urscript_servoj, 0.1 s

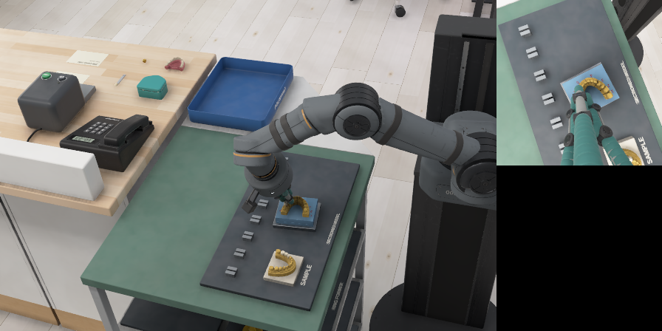R joints -9 85 54 70 -51 83 70, 186 -409 81, -46 7 -88, -32 92 24, 9. Torso joints 774. Base. Camera 1315 -8 1255, -69 -30 -66, -33 94 -9
servoj([-0.1560, 1.4922, 0.9433, 1.2145, -0.8972, 1.4454, 1.2219])
rq_move(237)
set_torso([0.774])
set_base([0.000, 0.000, 0.0000])

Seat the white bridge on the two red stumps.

rq_move(211)
